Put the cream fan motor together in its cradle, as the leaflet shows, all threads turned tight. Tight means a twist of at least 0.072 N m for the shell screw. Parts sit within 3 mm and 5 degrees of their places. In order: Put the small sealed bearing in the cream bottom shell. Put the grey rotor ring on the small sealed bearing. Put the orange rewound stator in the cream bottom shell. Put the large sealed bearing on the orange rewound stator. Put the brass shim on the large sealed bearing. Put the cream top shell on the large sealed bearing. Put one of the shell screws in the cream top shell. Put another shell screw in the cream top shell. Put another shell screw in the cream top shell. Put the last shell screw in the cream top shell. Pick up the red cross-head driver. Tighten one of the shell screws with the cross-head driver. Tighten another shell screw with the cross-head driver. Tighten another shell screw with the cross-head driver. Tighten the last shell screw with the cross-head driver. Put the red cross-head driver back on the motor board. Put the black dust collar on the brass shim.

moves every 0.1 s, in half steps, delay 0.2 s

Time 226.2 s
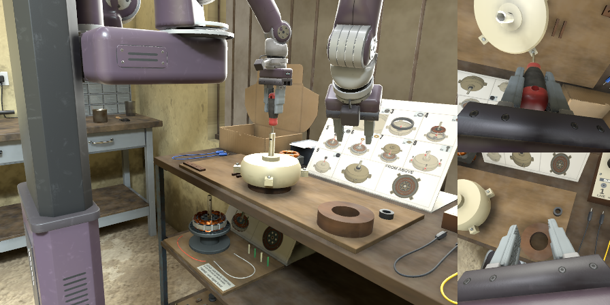C513 R565532426530577557588500453046e545419392 L535530512500600501428499570032e490420496

L500498500500382500500
L500498500500382500500
L501498502500380500500
L499498503502382499500
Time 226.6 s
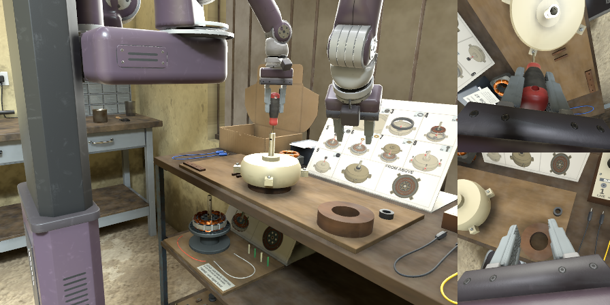C513 R565532426530577557588500453046e545419392 L535530512499600500401499490032e490420496

L499498503502382499500
L498498501500382500500
L498500501500390500500
L498504501500430500500
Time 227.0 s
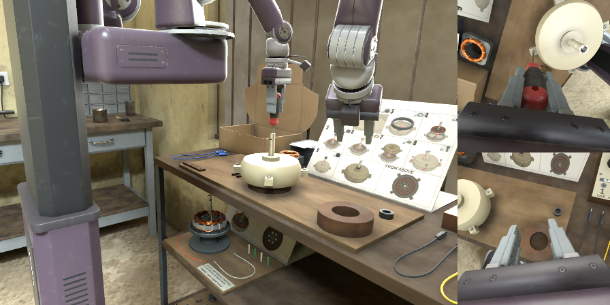C513 R565532426530577557588500453046e545419392 L536530512500600500445500416032e491421496

L498508501500482500500
L496506500500544500500
L495502499500594500500
L495504499500616500500
